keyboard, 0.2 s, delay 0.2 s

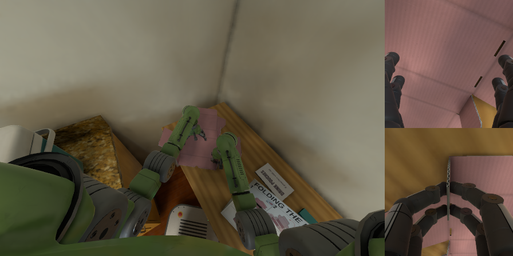R 157 751 311, 1 100 8, -99 0 13, 0, tips 18 -6 146, 18 6 146, -18 5 146, -18 -7 146. L 13 742 452, 8 100 -2, -98 8 -18, 126, tips 18 74 146, 18 -74 146, -18 -74 147, -18 74 147. Base. Camera 817, 0 80 59, 100 0 0

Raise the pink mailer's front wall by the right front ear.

L> d3 f16 s2 i1 e6 j1
